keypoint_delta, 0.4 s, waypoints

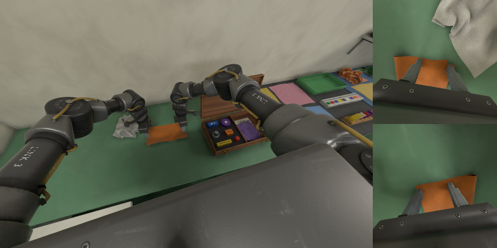R -30 693 457, 1 100 1, 27 0 -96, 58. L -247 693 411, 0 100 0, -11 0 99, 58. Base. Camera 707, 0 83 56, 100 0 0

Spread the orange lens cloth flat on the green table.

R496482476499501500496501499 L507482481494499501505500503 B500500500
